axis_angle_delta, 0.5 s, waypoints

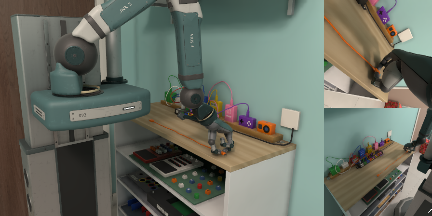R 236 417 -1, 22 -3 -97, 11 99 0, 2, tips 18 34 106, 18 58 108, 7 44 65. Base. Camera 817 -266 376, -78 58 -24, 59 81 1

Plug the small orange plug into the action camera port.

position: 0.1 0.0 1.4; gripper: 0.0; thumb: 0.1 0.4 -0.2; index: 0.1 -0.4 -0.2; middle: 0.0 0.1 -0.1
